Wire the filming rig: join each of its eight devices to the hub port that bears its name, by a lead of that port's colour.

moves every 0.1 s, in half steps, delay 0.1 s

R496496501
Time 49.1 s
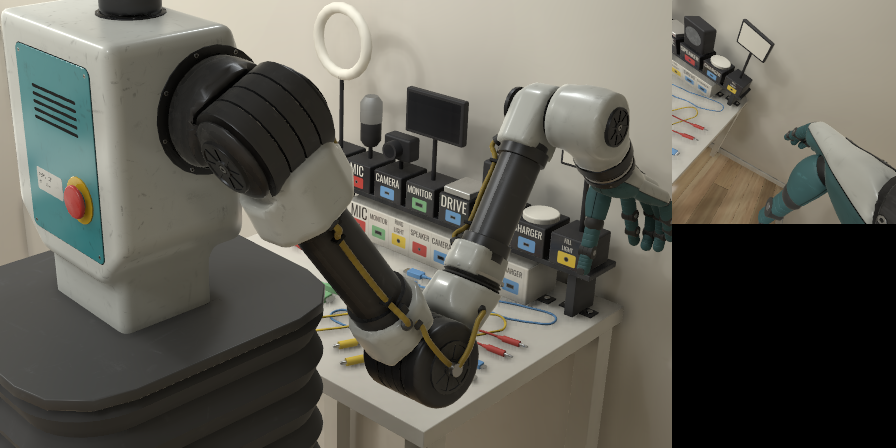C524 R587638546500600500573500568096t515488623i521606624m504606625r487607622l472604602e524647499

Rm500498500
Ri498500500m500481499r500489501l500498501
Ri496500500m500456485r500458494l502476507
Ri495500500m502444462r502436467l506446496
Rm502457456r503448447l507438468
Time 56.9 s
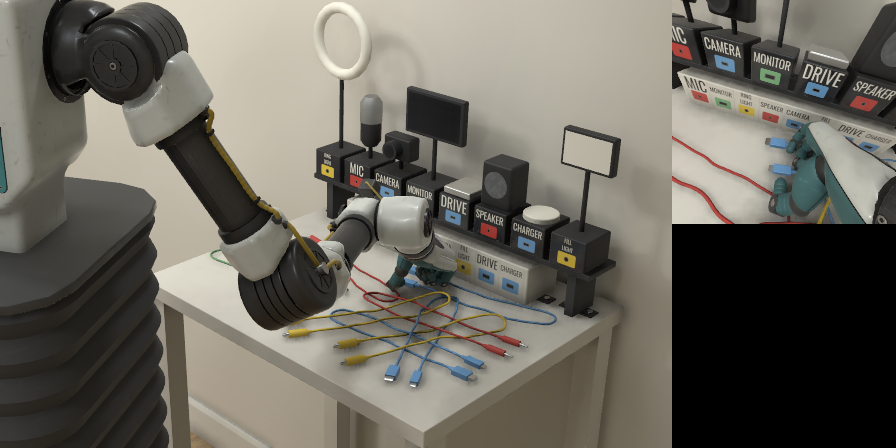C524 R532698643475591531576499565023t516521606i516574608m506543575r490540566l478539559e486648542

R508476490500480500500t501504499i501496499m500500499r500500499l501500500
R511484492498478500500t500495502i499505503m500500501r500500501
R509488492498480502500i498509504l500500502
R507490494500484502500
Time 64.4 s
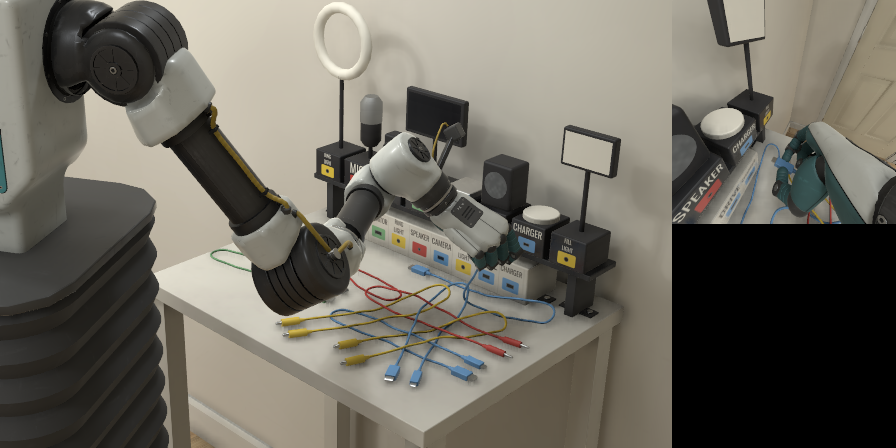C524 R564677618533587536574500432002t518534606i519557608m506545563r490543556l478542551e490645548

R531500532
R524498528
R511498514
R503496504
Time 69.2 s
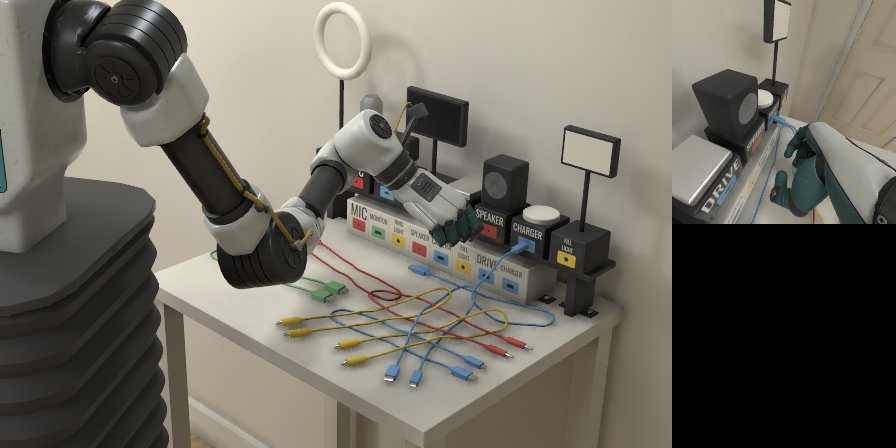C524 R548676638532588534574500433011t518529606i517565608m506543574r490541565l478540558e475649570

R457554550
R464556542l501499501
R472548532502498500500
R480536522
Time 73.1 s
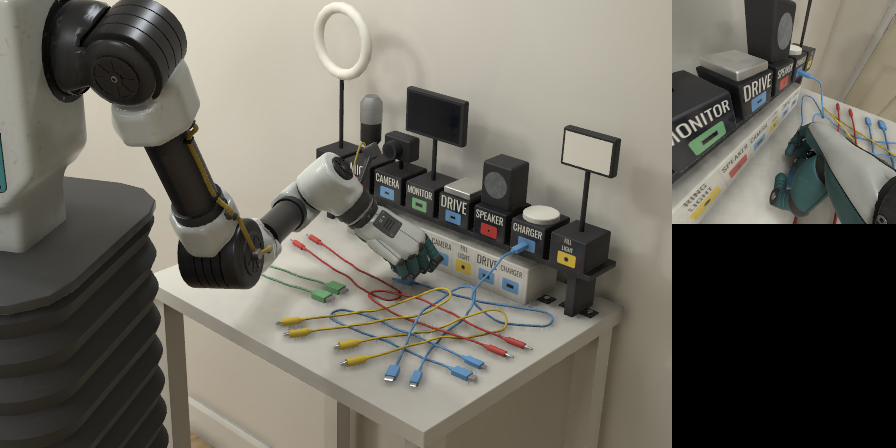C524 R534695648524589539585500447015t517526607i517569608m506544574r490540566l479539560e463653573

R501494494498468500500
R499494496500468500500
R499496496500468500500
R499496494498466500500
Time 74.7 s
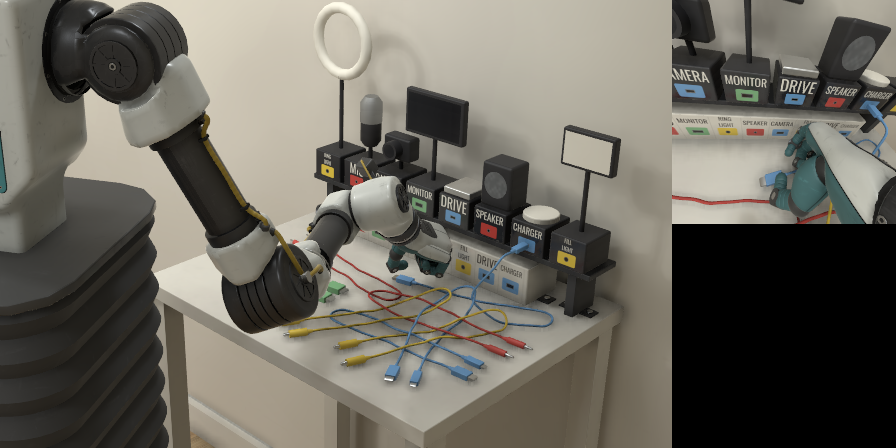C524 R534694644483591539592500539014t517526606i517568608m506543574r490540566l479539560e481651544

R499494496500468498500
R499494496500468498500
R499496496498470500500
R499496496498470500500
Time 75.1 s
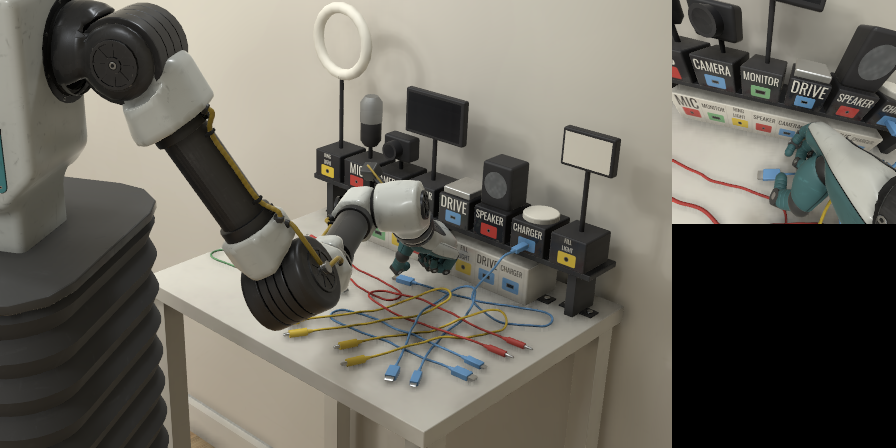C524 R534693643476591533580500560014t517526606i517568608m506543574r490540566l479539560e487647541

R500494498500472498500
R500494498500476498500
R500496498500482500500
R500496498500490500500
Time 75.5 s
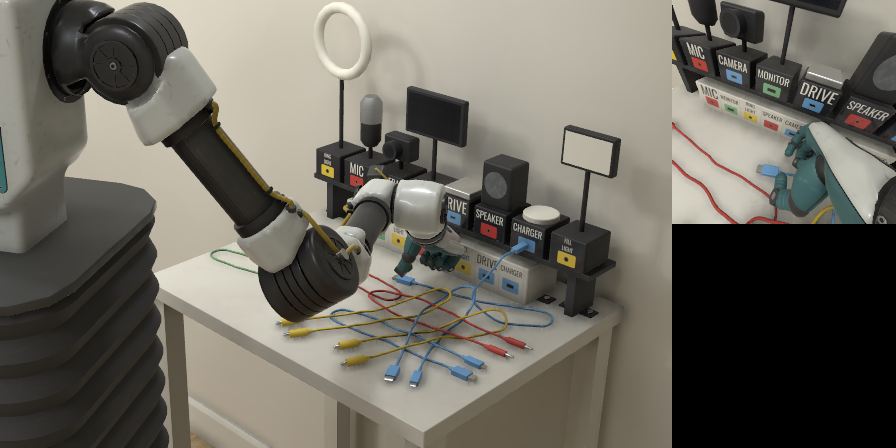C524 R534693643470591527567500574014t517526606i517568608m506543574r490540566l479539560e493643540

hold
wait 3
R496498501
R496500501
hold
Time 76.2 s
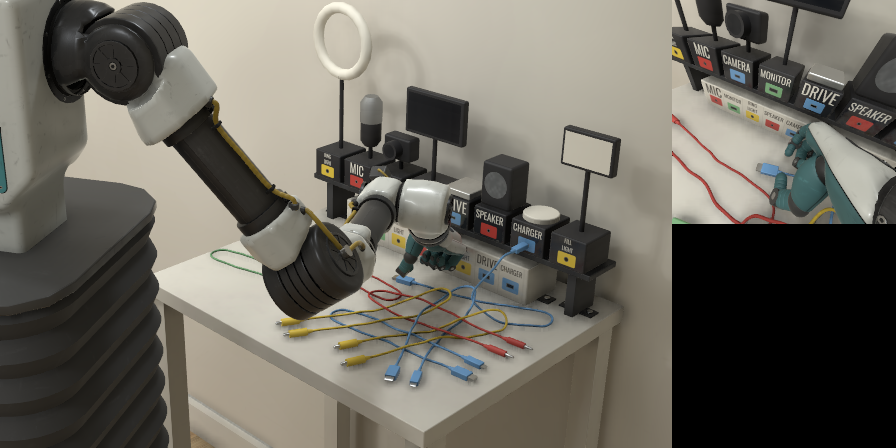C524 R534693642470591527565500576014t517526606i517568608m506543574r490540566l479539560e494642540

hold
hold
R495502503498494500500
R491510506498486500500
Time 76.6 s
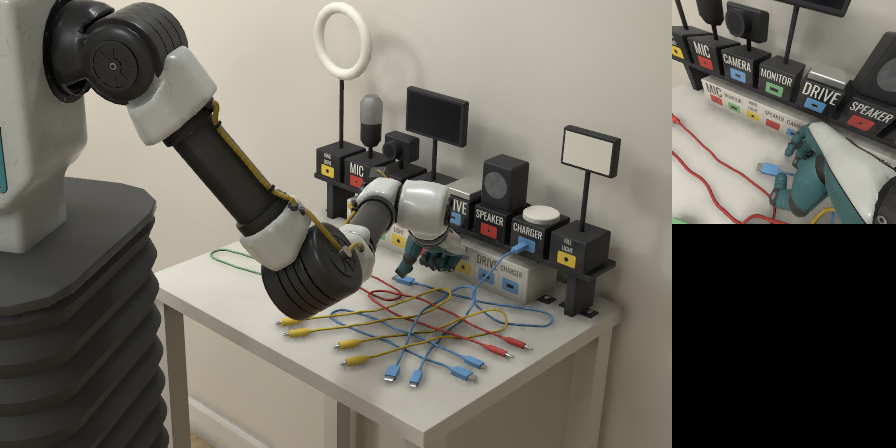C524 R534693642469591526565500576014t517526606i517568608m506543574r490540566l479539560e493643540

R489514508500482500500
R489516508500482500500
R491520506500486500500
R492522502500492500500
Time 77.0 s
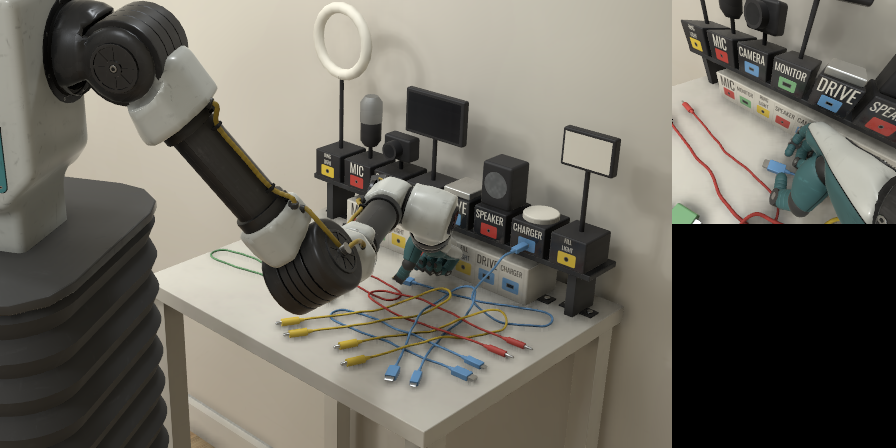C524 R532697644466591522555500584014t517526606i517568608m506543574r490540566l479539560e493643544

R494522501
R498516500
R498508500
R498504498
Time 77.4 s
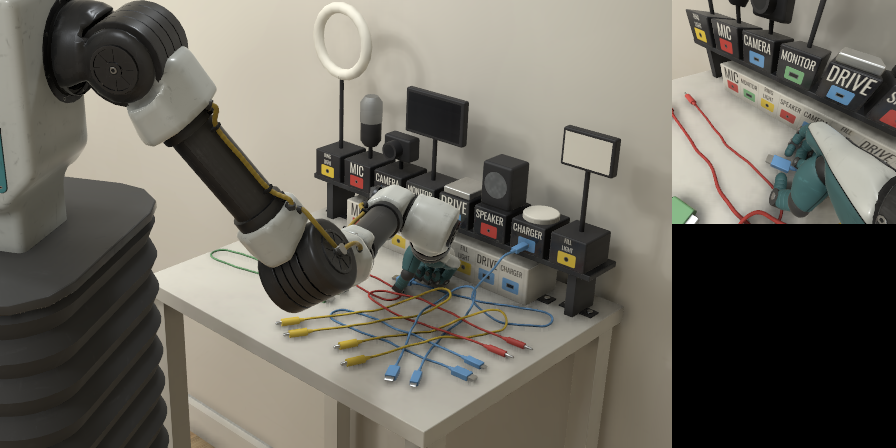C524 R531701644466591521553500585014t517526606i517568607m506543574r490540566l479539560e492644546

Rt500500501
hold
Rt500505501i500495501
R498504498
hold
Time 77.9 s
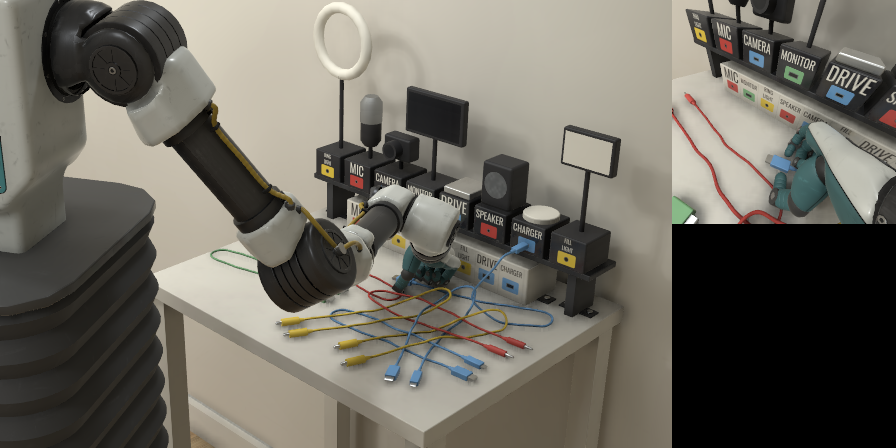C524 R531701644466591521553500585012t518527606i517566608m506543574r490540566l479539560e492644547

Ri501495500
Ri501495500
Rt499502500i500495500
Rt499503500i500495500
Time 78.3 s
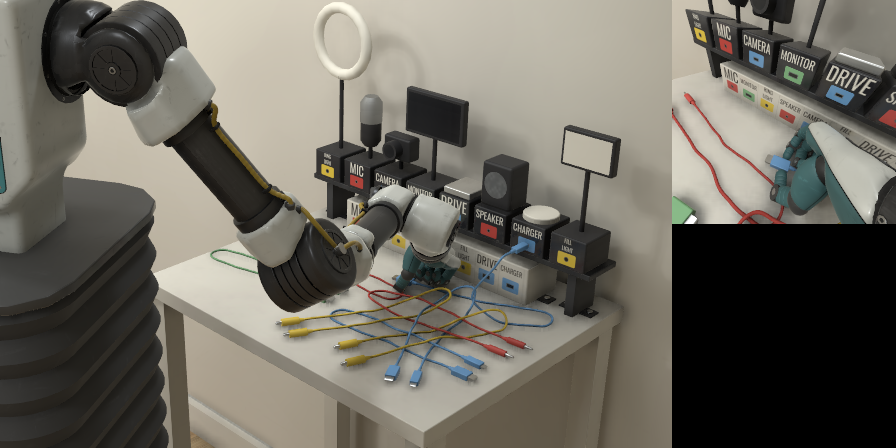C524 R531701644466591521553500585007t518530607i518561608m506543574r490540566l479539560e492644547

Rt499504500i500495500
Rt500509496i502491495m500501499r500500498l500500498
Rt502519489i504482488m500500497r500500497
R495504497t503526483i506476482l501500497
R495492497m500500497r500500497l501501497
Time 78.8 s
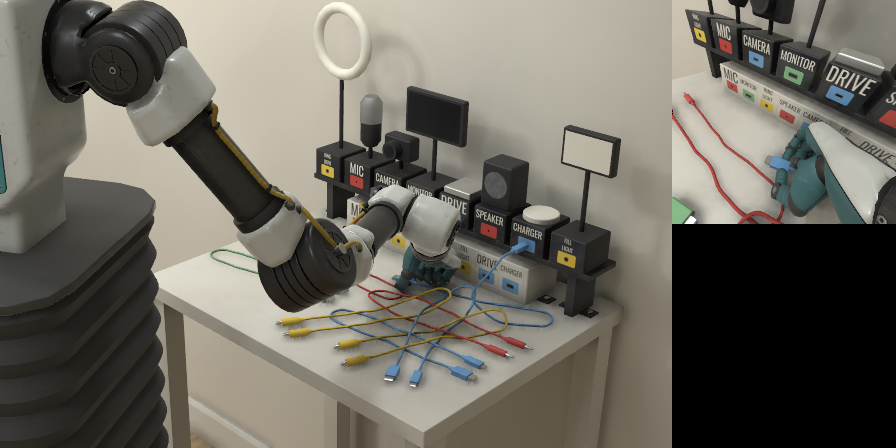C524 R531701644466591522553500585004t518532606i519559608m506543573r490540565l479539559e492644547

R495480497498502500500m500500497r500500497
R498468498500508500500t502524484i506477483m500500497l500500498
R498460498500516502500t501520487i505480486m500500497r500500497l500500498
R498464492500522502500t500516491i503484490m500500497l500500498
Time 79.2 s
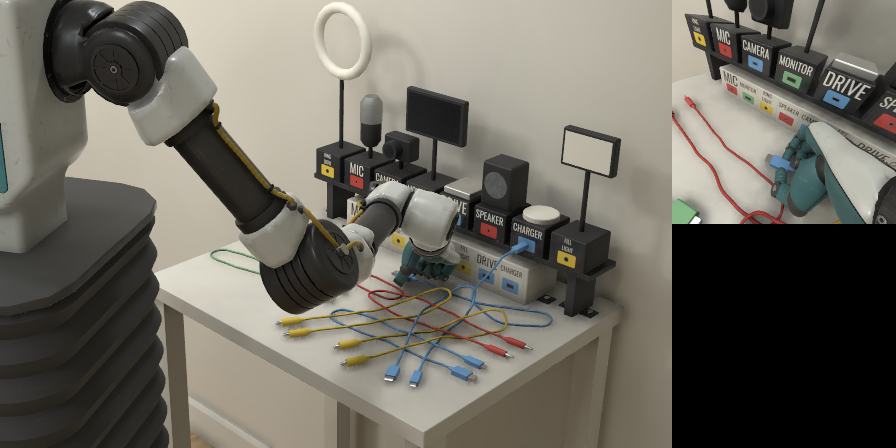C524 R531698644466591522555500583003t519533607i518559609m506543569r490540561l479540556e493643544

R501472484500526502500t500512493i503487492m500500497r500500497l500501498
R503482477502530502500m500500497r500501497l500501498
R505488473502534500500m501500497l500501498
R502492471502534500500t501513493i498486491m500501498l500501498
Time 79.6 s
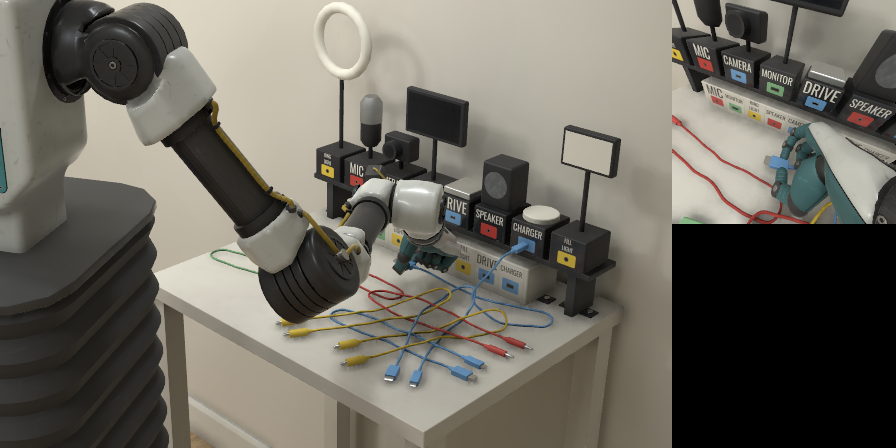C524 R532693641470591529570501572003t518533607i523559609m506543565r491541558l479540553e492643538

R502494471502534502500m500501498r499501499
R502494471502534502500t502512494l500501499
R504494471502534502500i498487492m500501499r499501499
R504494471500534500500r500501499
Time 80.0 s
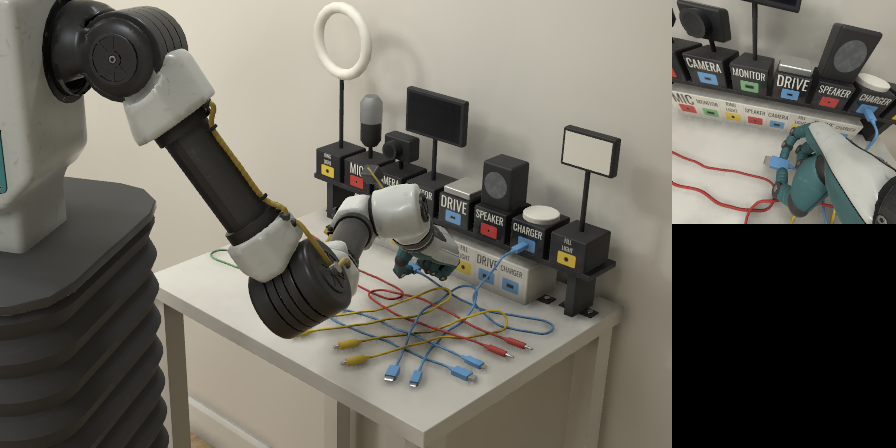C524 R533691635478590537585500552003t518533607i522559609m506544563r490542557l478542551e490644530

R505494473500534500500
R507494474502534502500
R509494476502534502500
R512496479502534500500
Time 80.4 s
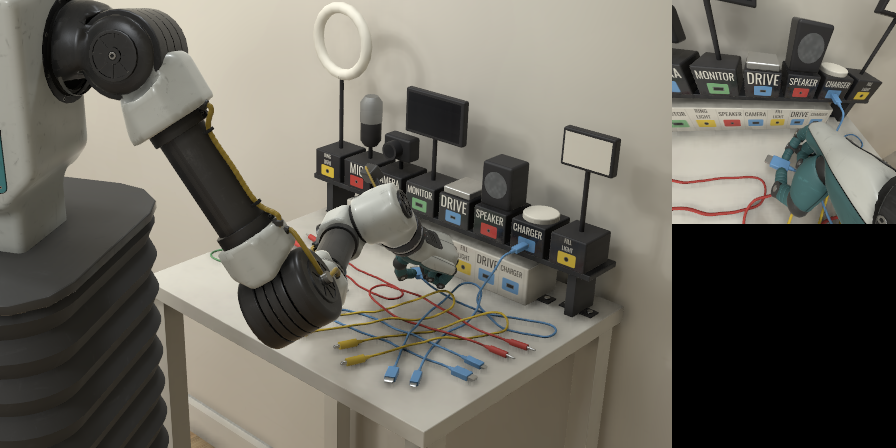C524 R535691629487590542596500529004t519533607i519559609m506545562r490543556l478542551e487644526

R515498483500534500500
R518500486500534500500
R522498487502534500500
R522498489502534500500
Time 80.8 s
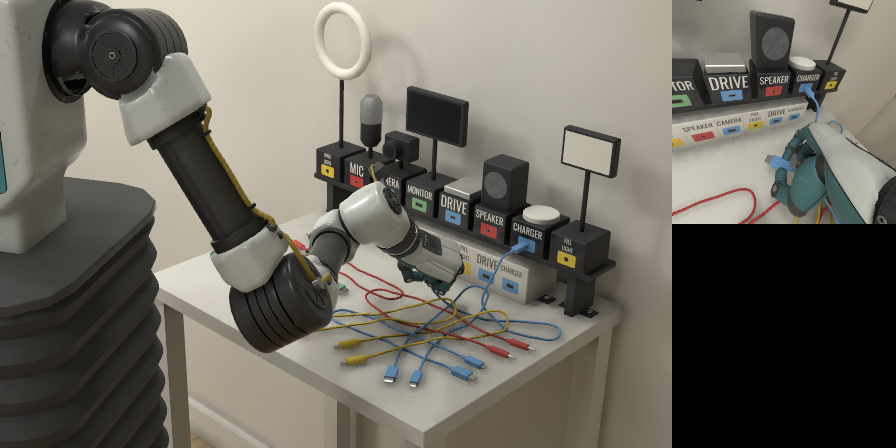C524 R539691625498589545600500504004t519533607i519559609m506545562r490543556l478542551e485646527

R522498489502534500500
R522498489502534498500
R522498489502534498500
R522498489500532500500
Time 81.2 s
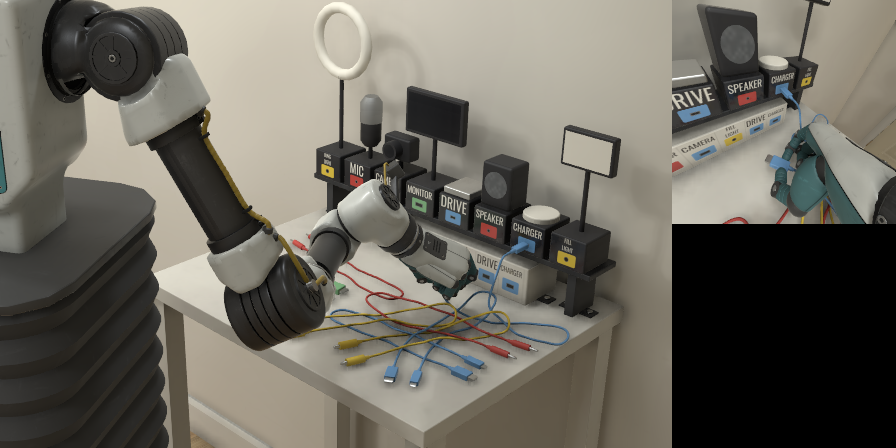C524 R545691623510588546598500479004t519533607i519559609m506545562r490543556l478542551e483649532

R522498489500532500500
R522498489502534498500
R522500487502534498500
R522498487502534498500
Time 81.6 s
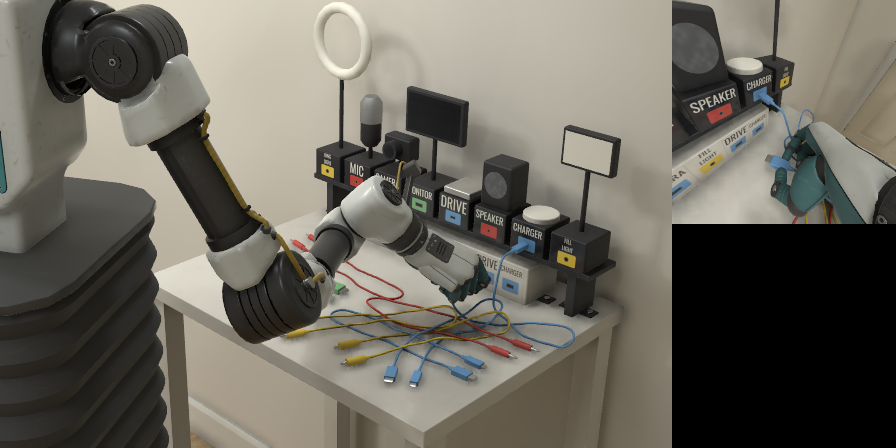C524 R551691620521588543590500456004t519533607i519559609m506545562r490543556l478542551e481650538

R523498491502534498500
R526504497500532500500
R530508506500526500500
R532516518500516500500
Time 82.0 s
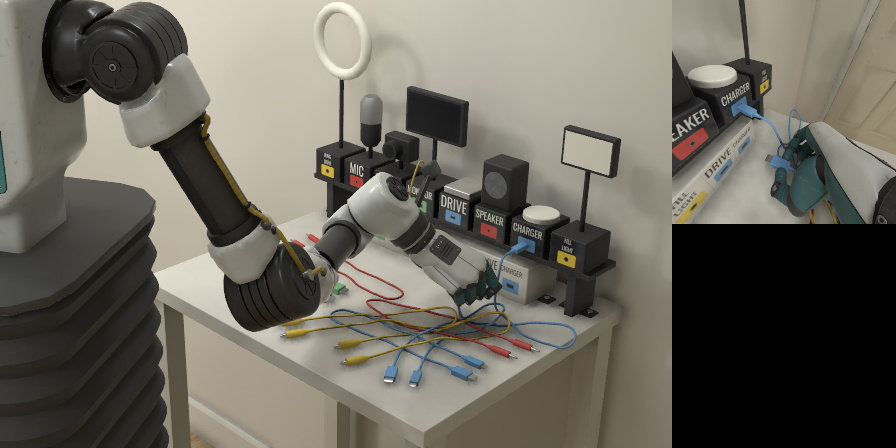C524 R556692618532587538576500435004t519533607i518559609m506545562r490543556l478542551e481650546

R532520526t500513493i503486492
R528514529
R522506526t500515492i503485491
R511500516t500514493i503486492
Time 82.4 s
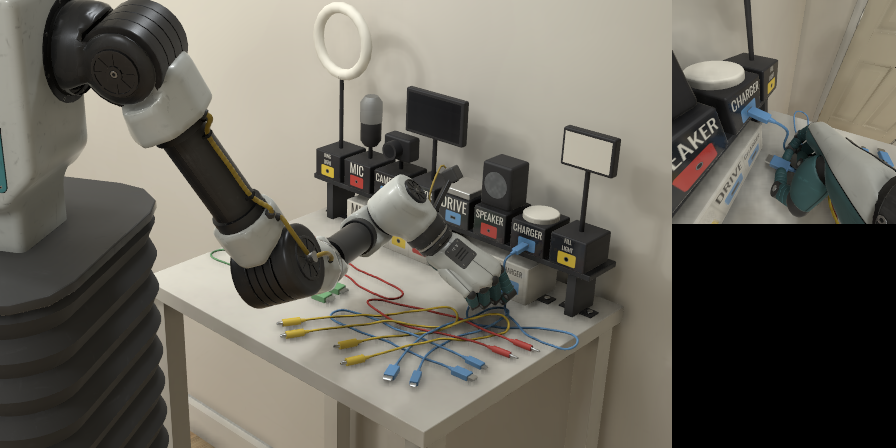C524 R564696623534587535571500430004t519532607i518559609m506545562r490543556l478542551e482649558

R503496504
hold
hold
hold
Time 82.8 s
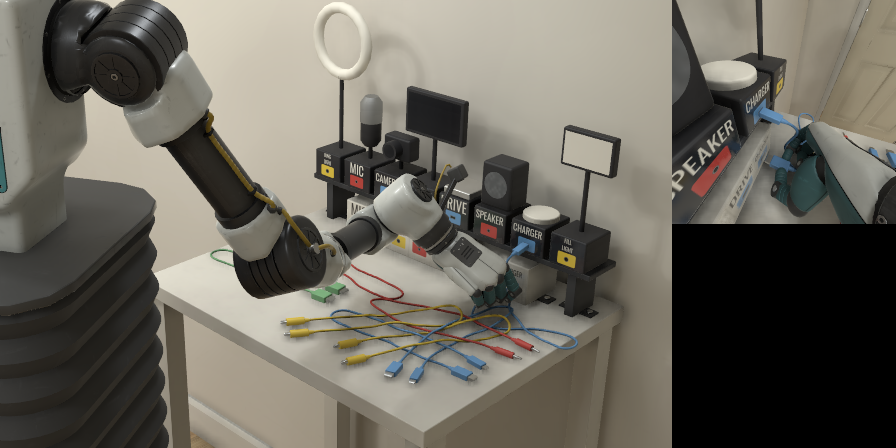C524 R565696625534587535571500430004t519533607i518559609m506545562r490543556l478542551e483648561

hold
R500496500
hold
hold
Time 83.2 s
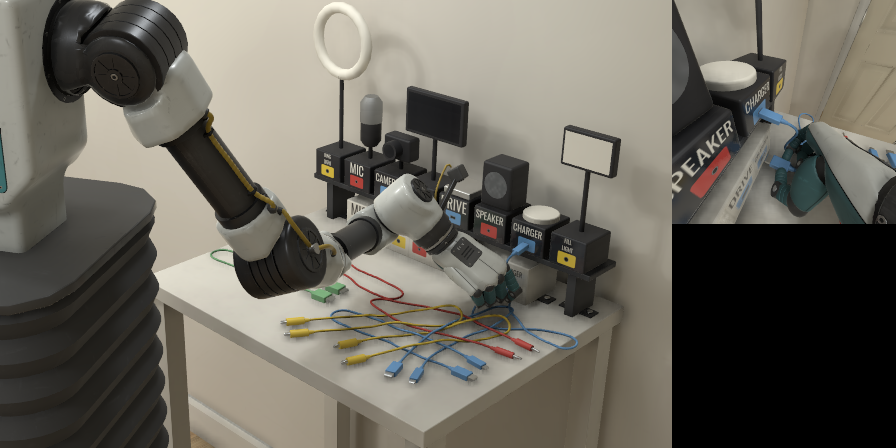C524 R566696624534587535571500430004t519533607i518559609m506545562r490543556l478542551e483648561

hold
hold
hold
hold
hold
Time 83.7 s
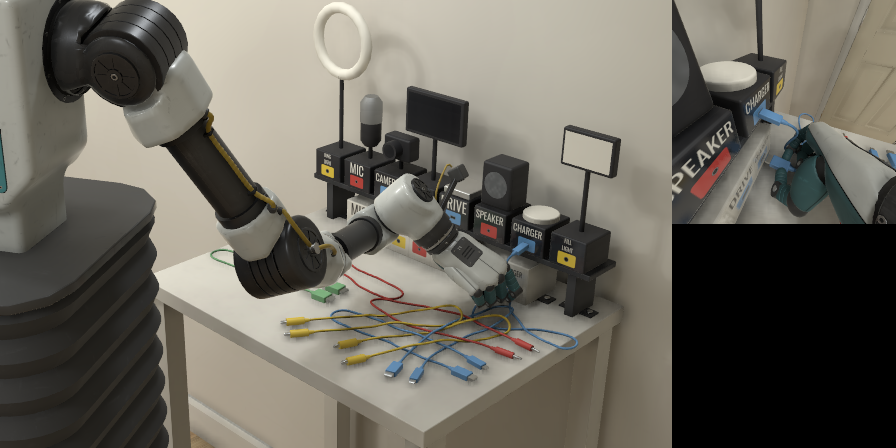C524 R566696624534587535571500430004t519533607i518559609m506545562r490543556l478542551e483648561

hold
R500496502497498496500
R503496504493496495500
R503496504493496497500
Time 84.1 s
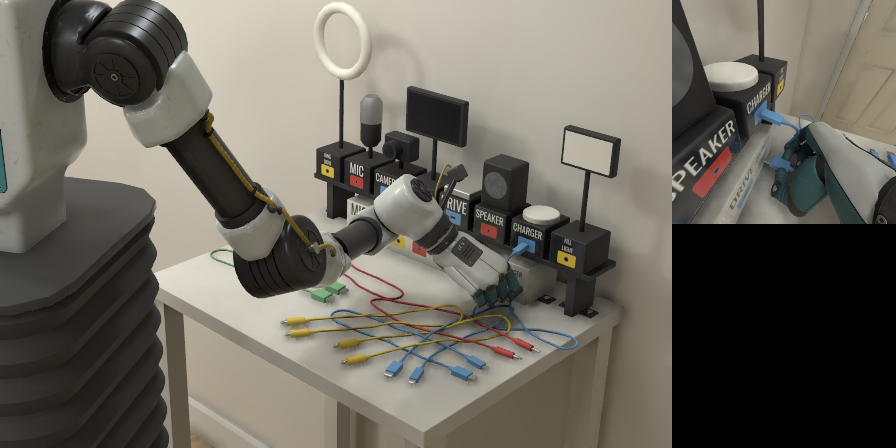C524 R566696625535587534572498431004t519533607i518559609m506545562r490543556l478542551e483648561

R503496504493496497500
R503496504
R503496505
R504496507
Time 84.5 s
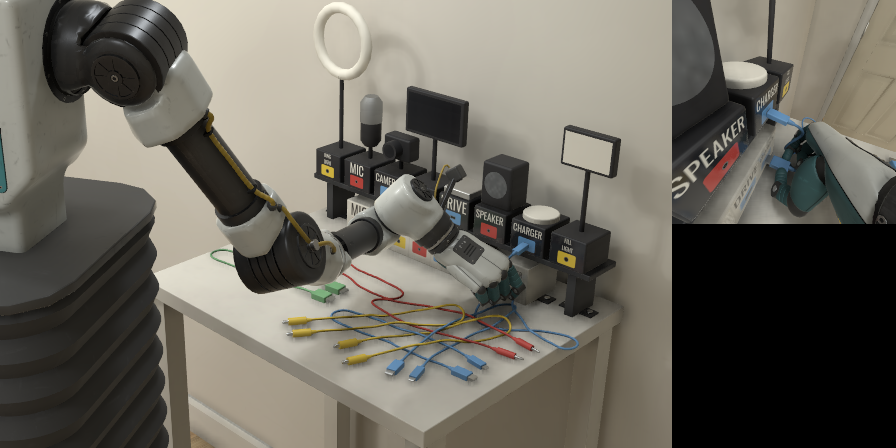C524 R567696625536588532573494432004t519533607i518559609m506545562r490543556l478542551e483647563

R504496509t500516491i503484490
Rt501519489i504481488
R501494506t502521487i504479486
Rt503523485i505477483
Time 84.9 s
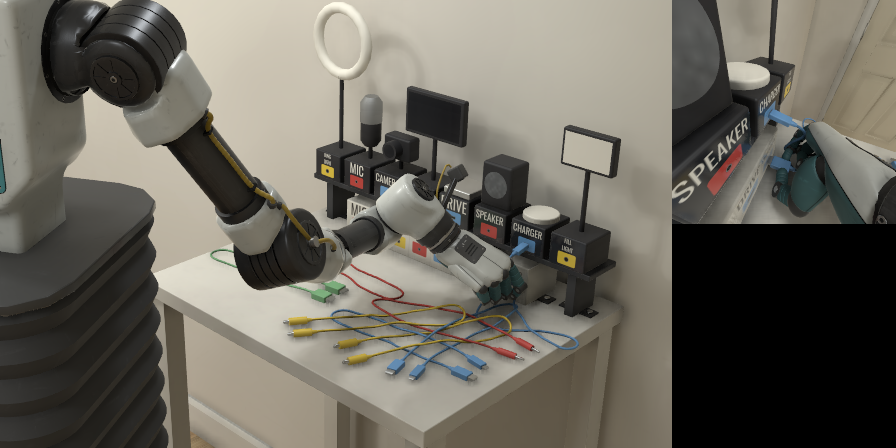C524 R568696626536588531573494432004t518533607i519559609m506545562r490543556l478542551e483647564

Rt503526483i505475481
Rt504527482i506474480
hold
hold
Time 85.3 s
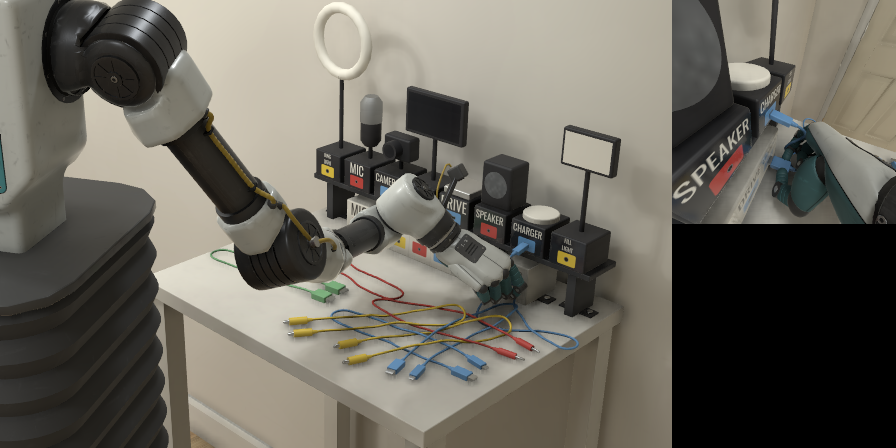C524 R568696626536588531573494432004t518533607i518559609m506545562r490543556l478542551e483647565

R502496508
R504494509500502500500
R507494513
R509494514
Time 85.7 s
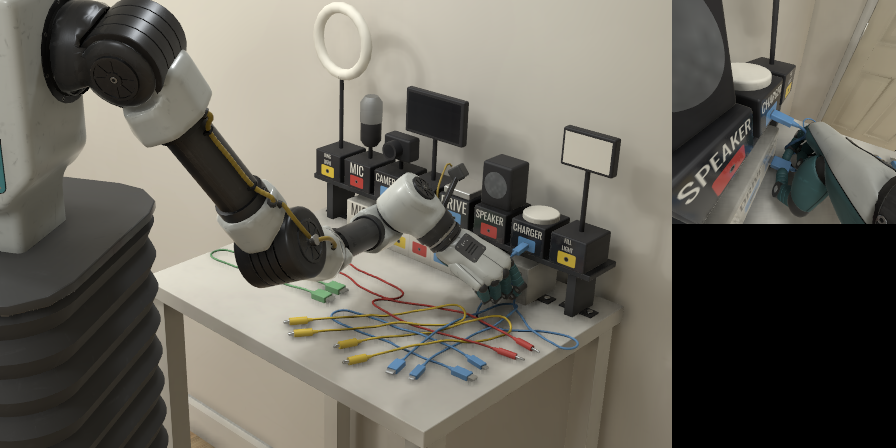C524 R568696626536588531573494431004t517533607i518559609m506545562r490543556l478542551e483647566

R509494514
R507494513502500500500
hold
hold
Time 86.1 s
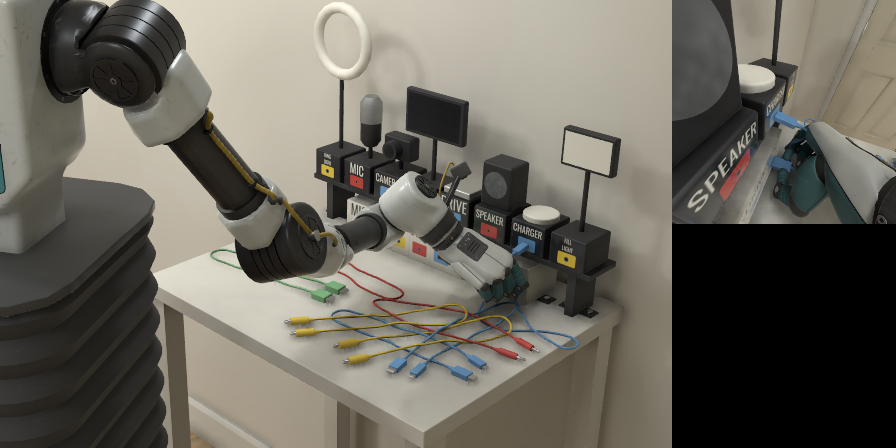C524 R569696627536588531572494431004t516533607i518559609m506545562r490543556l478542551e483646567

hold
hold
hold
hold
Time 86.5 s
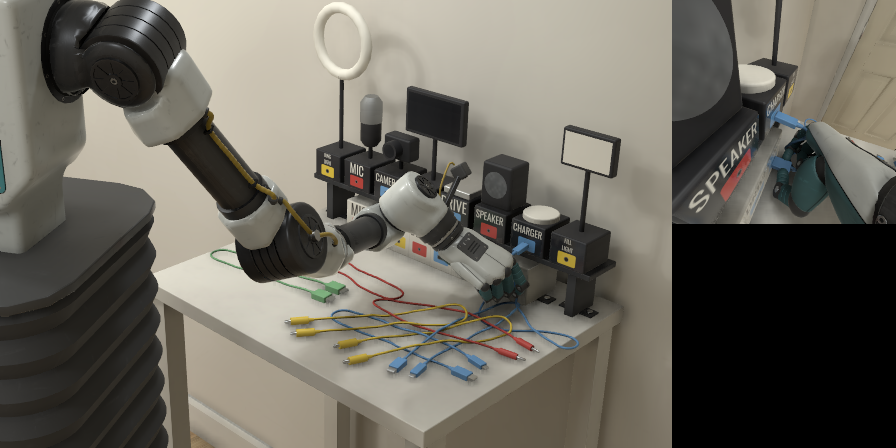C524 R569696627537588531572494431004t516533607i518559609m506545562r490543556l478542551e483646567

hold
hold
hold
hold
hold
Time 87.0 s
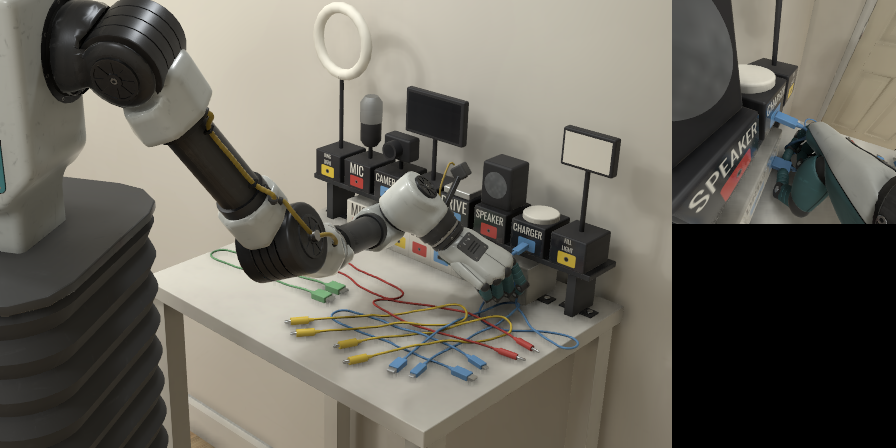C524 R569696627537588531572494431004t516533607i518559609m506545562r490543556l478542551e483646567

hold
hold
hold
hold
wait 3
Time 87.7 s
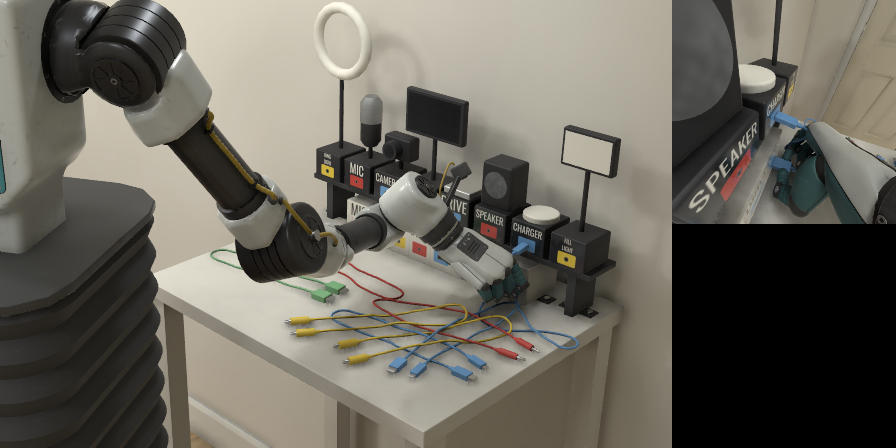C524 R569696627536588531572494431004t516533607i518559609m506545562r490543556l478542551e483646567

hold
hold
hold
hold
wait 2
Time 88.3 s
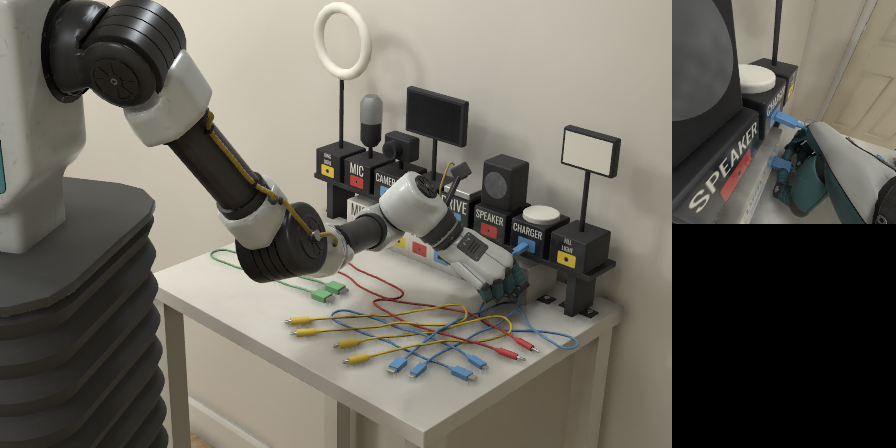C524 R569696627536588531572494431004t516533607i518559609m506545562r490543556l478542551e483646567

hold
hold
hold
hold
hold
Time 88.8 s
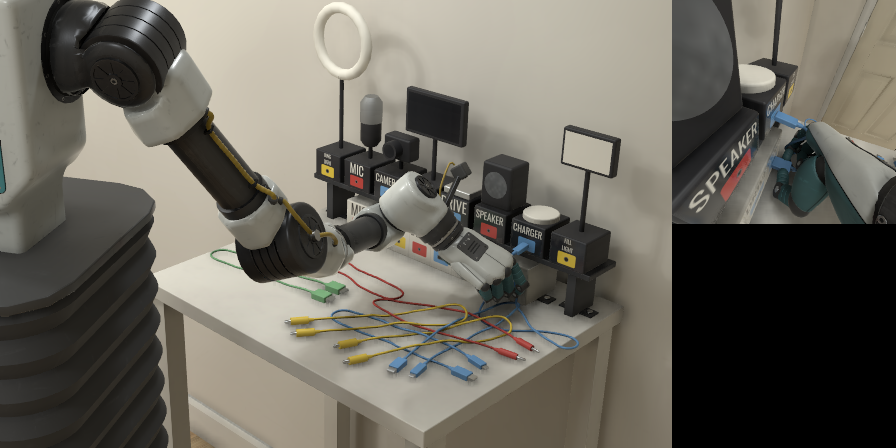C524 R569696627536588531572494431004t516533607i518559609m506545562r490543556l478542551e483646567

hold
hold
hold
hold
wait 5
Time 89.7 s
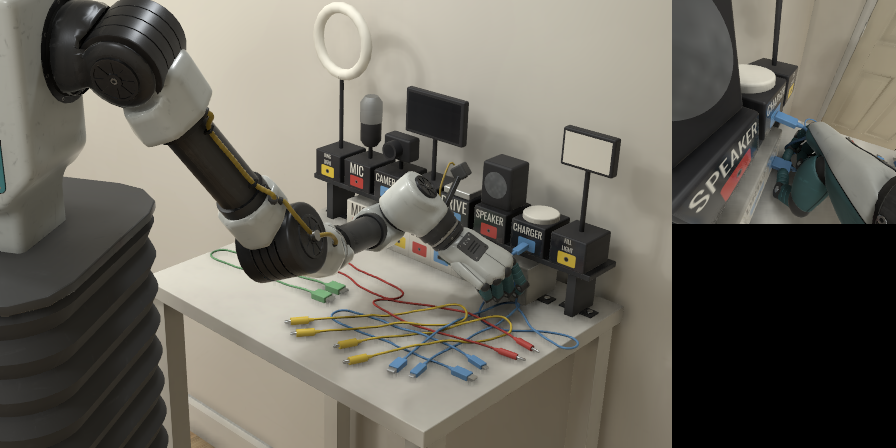C524 R569696627536588531572494431004t516533607i518559609m506545562r490543556l478542551e483646567

hold
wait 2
R501496504
R498496500t504522487i505479485m500500502r500500501l501499501
R498496500500500500500t502509494i502493493m500499507r500497503l501498504
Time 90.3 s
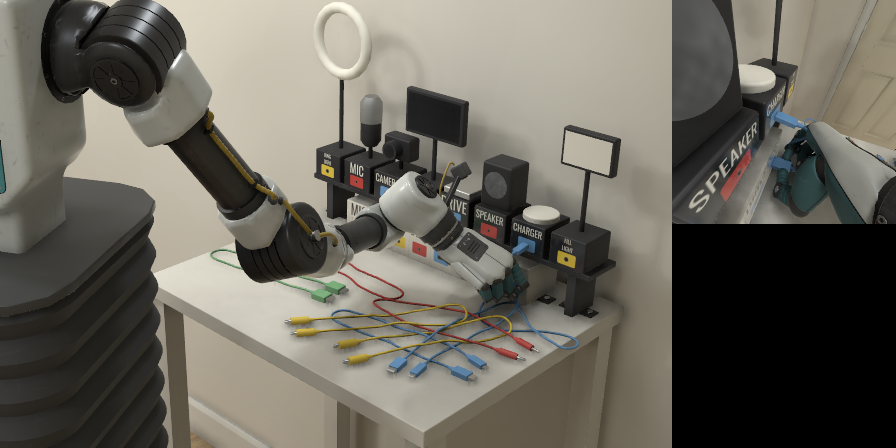C524 R569696627536588531572494431004t517533607i518559609m506545562r490543556l478542551e483646567

R498494498t501496499i500506498m500499508r500498506l500499505
R490486492t501493501i499509499m500501507l501498507
R480476482t500491501i498510500m500500503l500499505
R465476466503502504500t500495500m500499504r500500502l501499503
